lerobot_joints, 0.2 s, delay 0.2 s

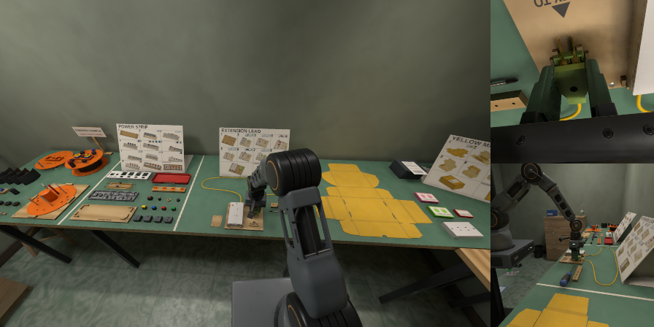R joints -11 39 107 0 34 19, 490 85 41, -1 0 -100, 14 99 0, 29. Torso joints 508. Base. Camera 24 162 745, 75 -4 -65, -6 -100 0
{"j1.pos": -11.2, "j2.pos": 39.5, "j3.pos": 107.4, "j4.pos": -0.2, "j5.pos": 33.6, "j6.pos": 19.3, "grip.pos": 31, "t1.pos": 508.5, "forward.pos": 0.0, "left.pos": 0.0, "turn_left.pos": 0.0}

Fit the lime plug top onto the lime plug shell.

{"j1.pos": -11.3, "j2.pos": 40.3, "j3.pos": 107.9, "j4.pos": -0.1, "j5.pos": 32.4, "j6.pos": 19.6, "grip.pos": 22, "t1.pos": 508.5, "forward.pos": 0.0, "left.pos": 0.0, "turn_left.pos": 0.0}
